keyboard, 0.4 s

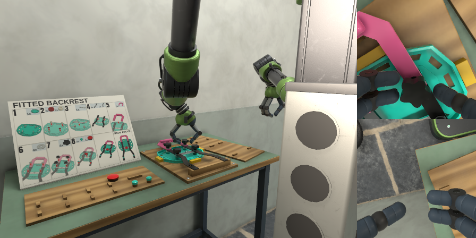R 428 188 1022, 0 100 0, -90 0 -44, 23, tips 0 -20 129, 12 20 131, -12 20 131. L 30 307 993, -1 100 -1, 100 1 -1, 37, tips 0 27 129, 12 -27 130, -12 -26 130. Base. Camera 355, 0 19 98, 100 0 0

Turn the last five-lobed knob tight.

R> x1 L> f1 w1 q48 x5 thumb 0 -3 1 index 0 4 0 middle 0 3 1
